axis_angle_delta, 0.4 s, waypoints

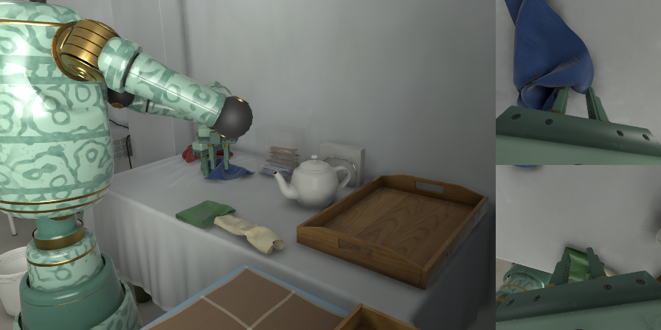R 433 -184 120, 0 1 -100, 56 -83 -1, 31. L 558 14 25, 0 0 -100, -99 -11 0, 31. Base. Camera -338 -1048 495, 68 66 -31, 68 -73 -5

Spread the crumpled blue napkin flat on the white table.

right position: 0.0 0.0 0.0
left position: 0.0 0.0 -1.3; rotation: 0.12 0.01 -0.99 0.4
base: 0.0 0.0 0.0
